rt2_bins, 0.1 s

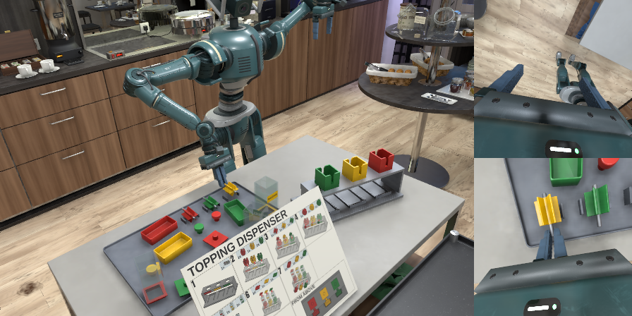R 331 -462 45, 38 -8 -92, -17 -99 1, 6. L 301 291 430, 0 0 -100, 0 -100 0, 110. Base. Camera 1161 -1295 831, -58 64 -50, 76 64 -6

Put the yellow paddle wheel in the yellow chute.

0 134 132 141 128 128 128 254 128 128 128 128 128 128 0 128 128 128
